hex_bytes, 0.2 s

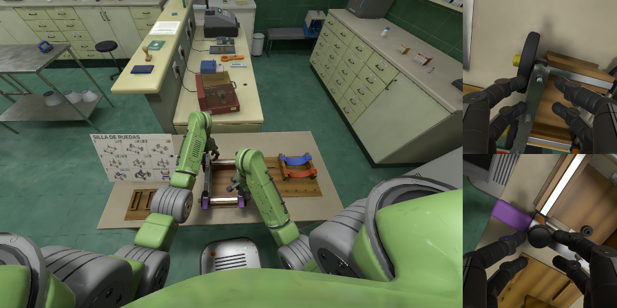R 58 675 256, -1 100 0, -59 0 81, 31, tips 18 -24 147, 18 24 147, -18 24 147, -18 -24 146. L -120 677 431, 0 100 0, 96 0 27, 33, tips 18 24 147, 18 -24 147, -18 -24 147, -18 24 147. Base. Head -8 56. Camera 824, 0 83 56, 100 0 0

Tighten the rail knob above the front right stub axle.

800800800800800800E428008907FF80076F7FF80076D800800893800800800800800800800E488007677FF80088D7FC80088C7FF8007787FF800800800800800
